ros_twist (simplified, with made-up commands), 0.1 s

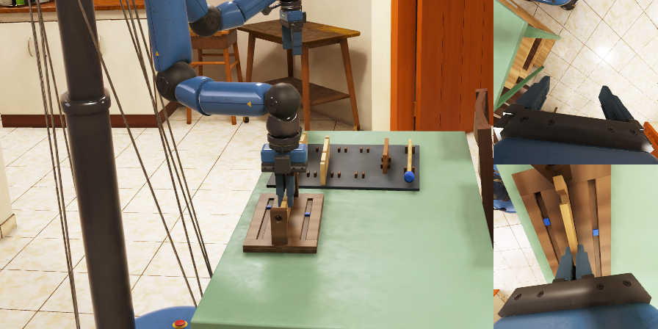R 264 -492 58, -1 1 -100, 92 -39 -1, 9. L 555 358 208, 0 0 -100, 0 100 0, 94. Base. Camera -169 -1976 705, 22 91 -34, 97 -25 -6

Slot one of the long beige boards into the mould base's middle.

right_twist: {linear: {x: 0.000, y: 0.000, z: 0.000}, angular: {x: -0.02, y: 0.02, z: 0.00}}
right_gripper: {position: 0.022}
left_twist: {linear: {x: 0.000, y: 0.000, z: 0.000}, angular: {x: 0.00, y: 0.00, z: 0.00}}
left_gripper: {position: 0.094}
cmd_vel: {linear: {x: 0.000, y: 0.000}, angular: {z: 0.00}}
